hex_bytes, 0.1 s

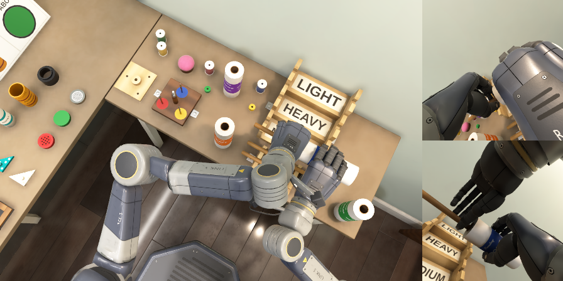R 271 853 176, 45 66 60, 31 -74 59, 45, tips 14 12 124, 21 72 125, 4 72 125, -12 72 122, -28 70 109. L 198 855 213, 5 98 21, -55 20 -81, 8, tips 16 -35 124, 21 -58 125, 4 -58 125, -12 -56 122, -28 -55 109. Base. Camera 1080, 0 97 25, 100 0 0

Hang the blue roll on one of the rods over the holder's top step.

800800800800800800AFA8008008008008008008008008008008008008008008007DC8038067F7813835DFB8018168028017EF8017FF7EF8008007EC8018007EC800800800800
